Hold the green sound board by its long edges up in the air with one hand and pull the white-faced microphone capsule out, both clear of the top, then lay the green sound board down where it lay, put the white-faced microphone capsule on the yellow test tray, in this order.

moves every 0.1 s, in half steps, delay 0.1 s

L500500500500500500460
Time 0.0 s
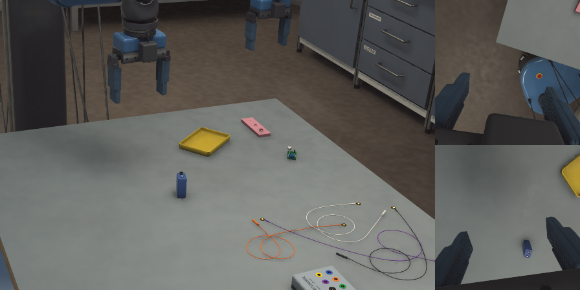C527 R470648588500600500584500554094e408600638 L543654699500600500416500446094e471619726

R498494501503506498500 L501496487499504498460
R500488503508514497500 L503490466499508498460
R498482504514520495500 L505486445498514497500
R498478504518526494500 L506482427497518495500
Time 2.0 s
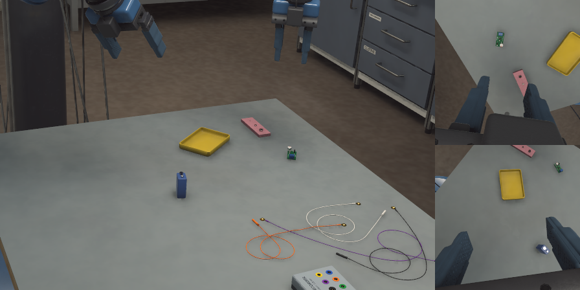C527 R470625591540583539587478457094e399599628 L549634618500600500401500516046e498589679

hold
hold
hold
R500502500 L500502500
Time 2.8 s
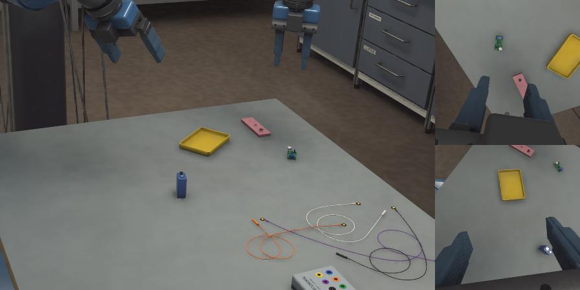C527 R470629591541582540587478456094e399603628 L549638617500600500401500517046e499590678

R500554500e497546502 L500554500e498544501
R500550500e497544502 L500550500e498544501
R500542500e498542501 L500542500e500542500
R500538500e500542500 L500538500e500542500
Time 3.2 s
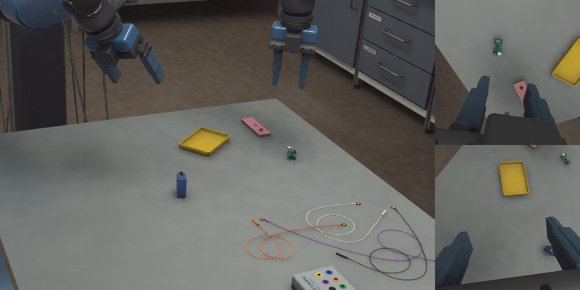C527 R470640591541582540587478456094e399612628 L549649617500600500401500517046e499600678

R500540500e500542500 L498540501e500542500
R500540500e498542501 L500540500e498542501
R500538500e498542501 L500538500e500542500
R500540500e498544501 L500540500e500542500
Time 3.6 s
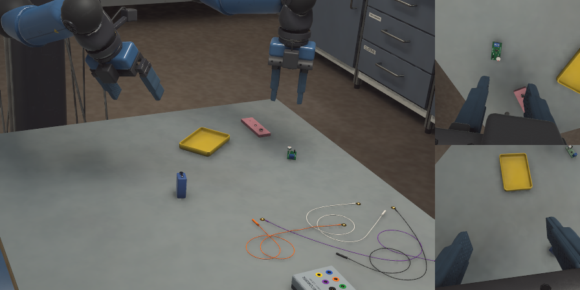C527 R470649591541582540587478456094e399622628 L549658617500600500401500517046e499609678

R500542500e498544501 L500542500e500544500
R498544501e498544501 L500544500e500544500
R498542501e498544501 L498542501e498544501
R500540500e500542500 L498540501e498542501
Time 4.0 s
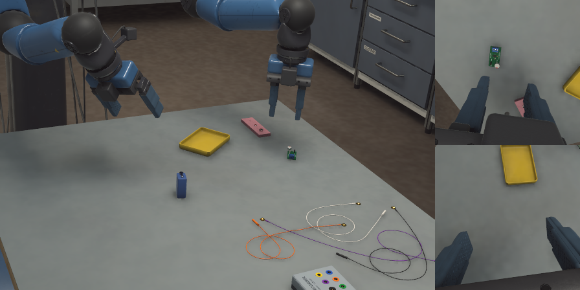C527 R470658591541582540587478456094e399631628 L549667617500600500401500517046e499619678

R500532500e502540499 L500532500e500540500
R501520502e502532499 L500520500e502532499
hold
hold
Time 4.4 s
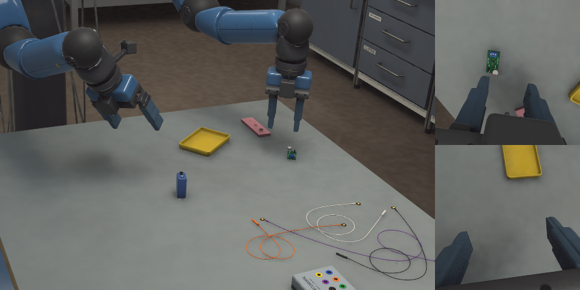C527 R470664591541582540587478456094e399640628 L549673617500600500401500517046e499627678

R498500501
L500502503
hold
R500502500 L500502500
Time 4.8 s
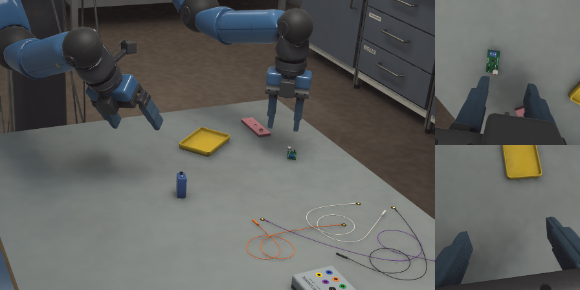C527 R470664591541582540587478456094e399640628 L549673617500600500401500517046e499627678

R500512500e498512501 L500510500e499510498
R500526500e498528501 L500526500e499526498
R500538500e498540501 L500538500e500540500
R500536500e500540500 L500538500e500540500
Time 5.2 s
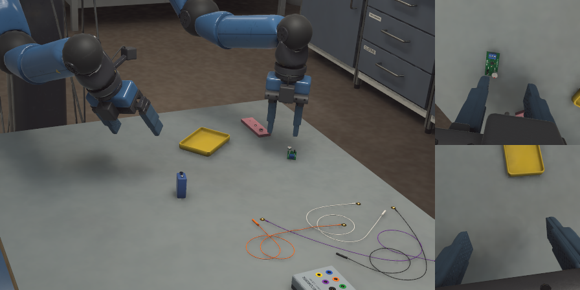C527 R470668591541582540587478456094e399642628 L549677617500600500401500517046e499630678

R500526500e500530500 L500526500e500530500
L500510500
R498502501
R498500501
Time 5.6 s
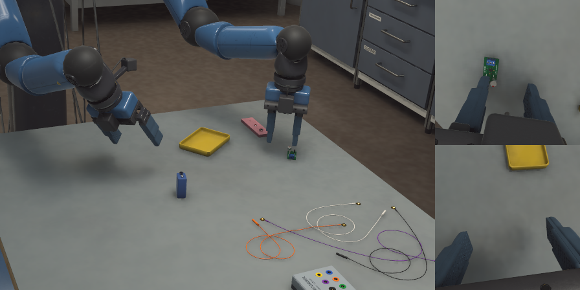C527 R470673591541582540587478456094e399649628 L549682617500600500401500517046e499636678

L498502501
hold
L502500496500500500487
L508498484500498500500
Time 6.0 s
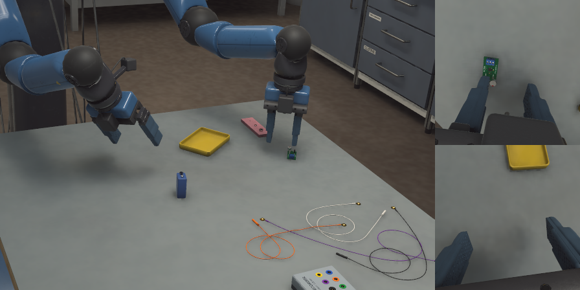C527 R470673591541582540587478456094e399649628 L549682617500600500401500517046e499636678

L516498471
L521506460500496500500
L521514460
L513522473499498498500
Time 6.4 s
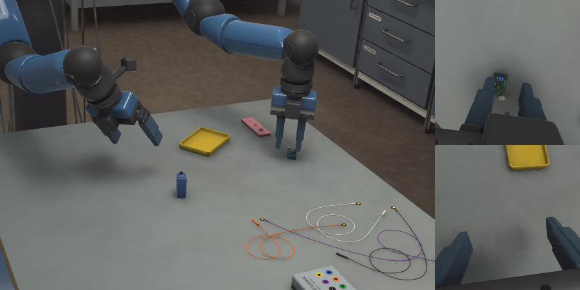C527 R470673591541582540587478456094e399649628 L553683610499600500401499514033e502628673

L507524485
L503522493
L502514499
L500510500
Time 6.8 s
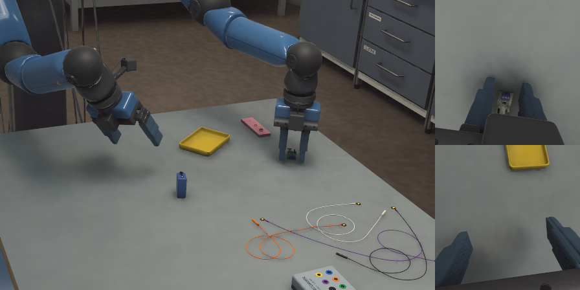C527 R470673591541582540587478456094e399649628 L554688607500600500401500514033e504621669

L500506500
hold
hold
L500500500500500500480
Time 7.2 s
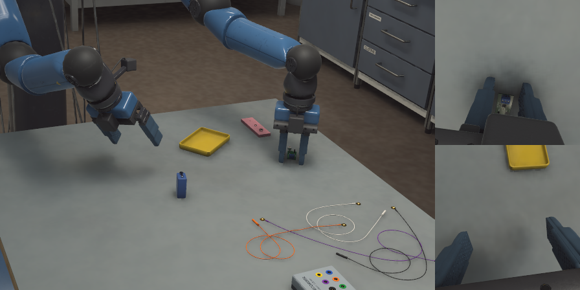C527 R470673591541582540587478456094e399649628 L554689607500600500401500514033e504621669

hold
hold
hold
hold
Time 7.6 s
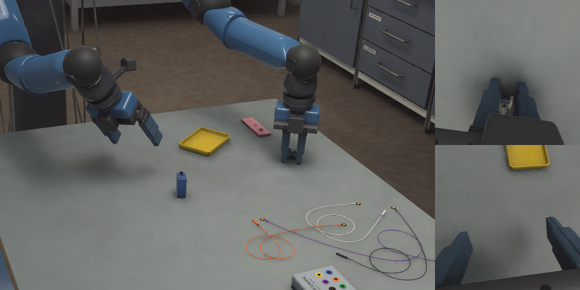C527 R470673591541582540587478456094e399649628 L554689607500600500401500514020e505620669

hold
hold
L500500500500500500492
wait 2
R500490503503504498460 L498494501
R500480507505508494460 L496484501
R501472509508508494460 L487474499500496503500
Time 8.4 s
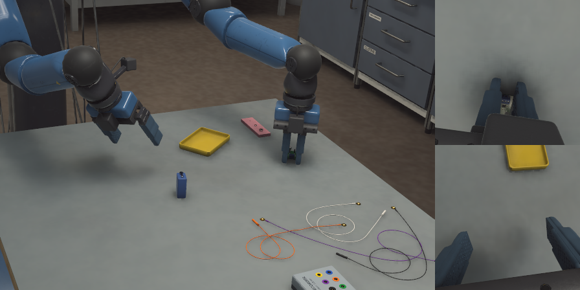C527 R470672591542581540586478455094e399649628 L554689607500600500401500514019e504621669

R501468509508510494460 L476468497499490508500
R501468509510512493460 L462466495496482515500
R501472509511510495461 L451466493495476521500
R501472509512510496500 L443472492495474521500
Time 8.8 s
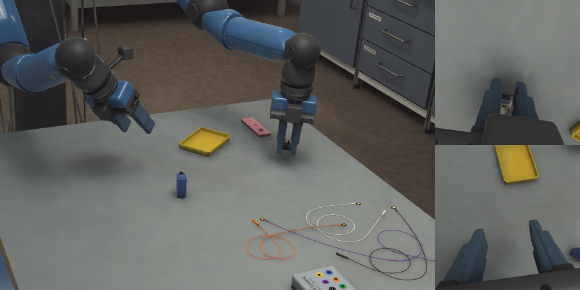C527 R470666593549577541581477447054e397650629 L549682606494600498400494506019e503624670

R503472510512510496500 L439476490494474522500
R504476512512510496500 L434480491495472523500
R505478511512510496500 L433480492495472523500
R505478511512510496500 L429484490495472523500
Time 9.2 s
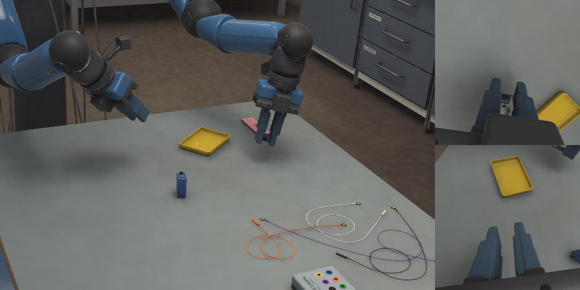C527 R471660595554572544576479439019e396650629 L536677604479597491403478486019e500630672

R505480511513510498500 L426486489495472523500
R507486510513510498500 L419486489495474523500
R508488511513510498500 L412486487494474522500
R508490511512510499500 L405486484494472522500
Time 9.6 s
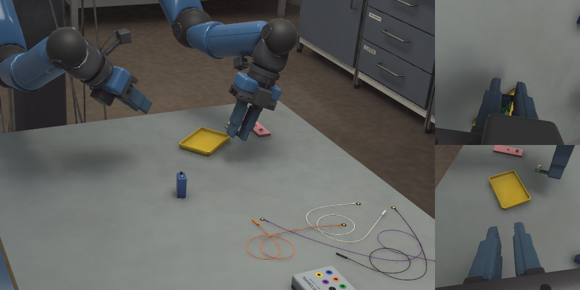C527 R473656598559566546571484431019e395651629 L519673602466592481413462468019e494638676

R508494511513508501500 L398486485494474522500
R511498512513508501500 L402488487495478521500
R512500513513510501500 L410490488496482518500
R514502512513510501500 L427492488497488512500
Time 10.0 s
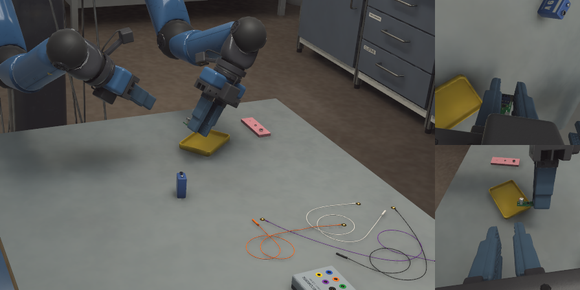C527 R475655600562562548566491425019e395652630 L498671599457585470428448454019e484647681

R513504511513508501500 L447494491497492507500
R510506507510506500500 L470496497
R506504505506504501500
hold
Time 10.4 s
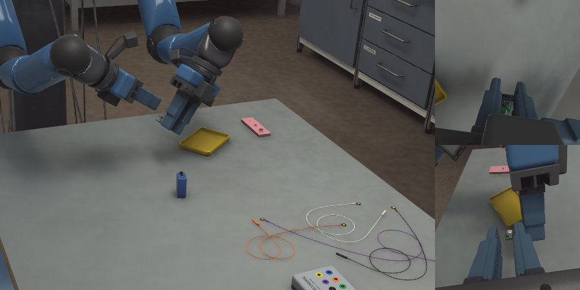C527 R477656602565558550561499421019e395653632 L486669597455582465434443451019e479651683

hold
R500500500
hold
R501502502
R507512507
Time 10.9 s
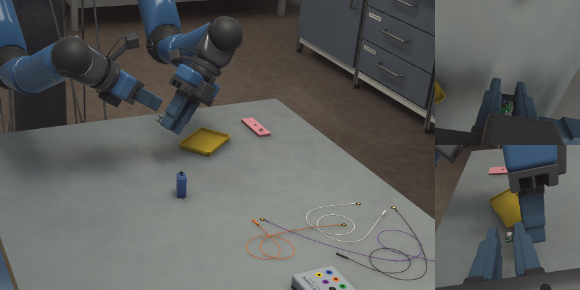C527 R478656602565557549561500420019e395653632 L486669597454582466434443451019e479651683

R515524514
R519526516
R518522514
R513516511
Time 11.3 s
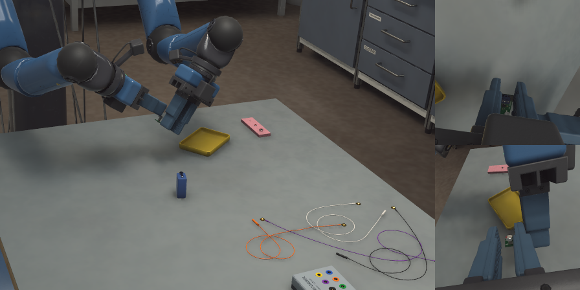C527 R481660605565557550561500421019e395654634 L486669597455582466434443451019e479651683

R509512509
R505508506
R502504503
R501502502
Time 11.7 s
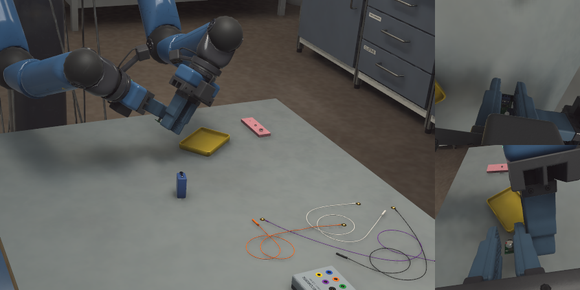C527 R483663607565557550561500421019e395655636 L486669597455582466434443451019e479651683

hold
R500500500502500499488
hold
hold
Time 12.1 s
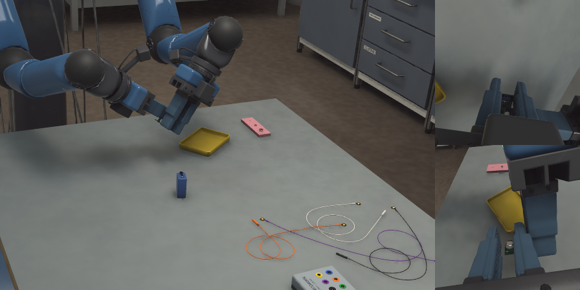C527 R483664607565557550561500421019e395655636 L486669597455582466434443451019e479651683

hold
hold
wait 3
R501498502
R501494502
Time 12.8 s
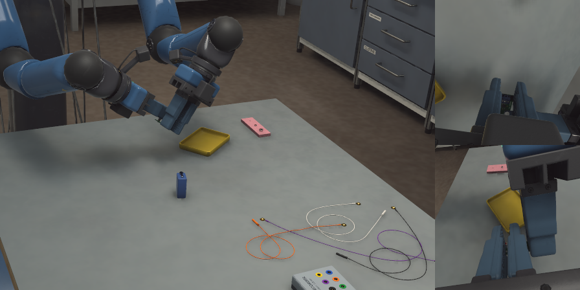C527 R483664607566557550561500420009e395655636 L486669597454582466434443451019e479651683

R502492503
R505492504
R505490504
R505490504
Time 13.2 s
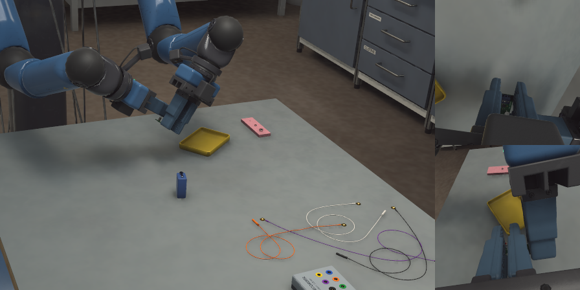C527 R484662607566557550561500421009e396654636 L486669597454582466434443451019e479651683

R503490505
R503490505
R505492504
hold
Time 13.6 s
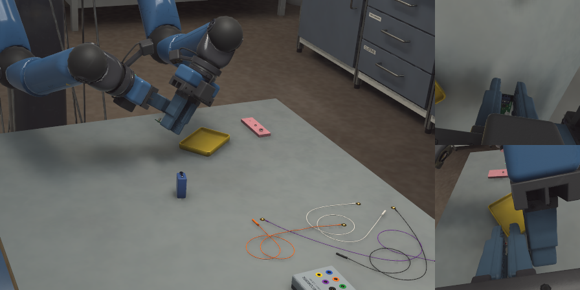C527 R485660608566557550561500420009e396654636 L486669597455582466434443451019e479651683

hold
hold
R493496497498500504500 L508500501
R491492494495500506500 L517502503500502500500
R498492497491500509500 L528502505500504497500
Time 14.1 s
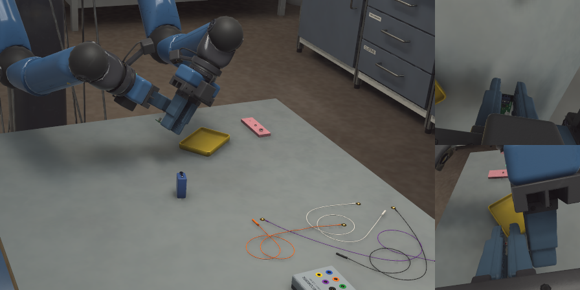C527 R485660608565558550561500420009e397654635 L487669597455582466434443451019e479651683

R506496505493500510500 L539502506501506494500
R515502511491498511500 L556504509503510490500
R523506515491498511500 L573508512503514488500
R527506520493500510500 L588510513506520484500
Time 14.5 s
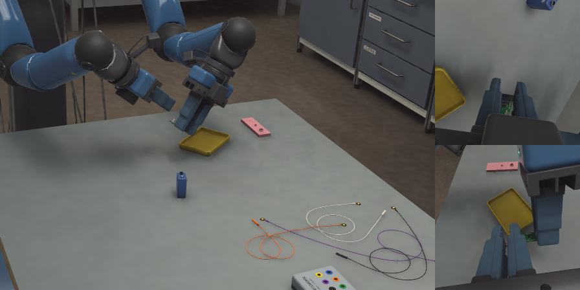C527 R486659609560565546561500421009e400652635 L495670599456584469430446454019e483648682

R528510522494500509500 L599512515505524479500
R530512521493500507500 L597512514505526477500
R530512521493500507500 L588512513505528477500
R528512522493500507500 L580512512505528477500
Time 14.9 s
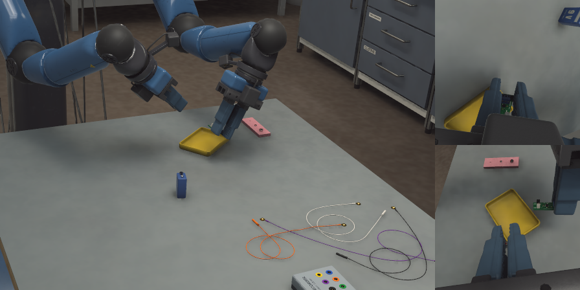C527 R492662613555572543561500421009e405651637 L516673601463591479416458465019e493640677

R528514522495500506500 L575512512507528475500
R528514522495500506500 L571514513507526475500
R527514520495498506500 L569514510505526477500
R527516520493498507500 L566516509505528477500
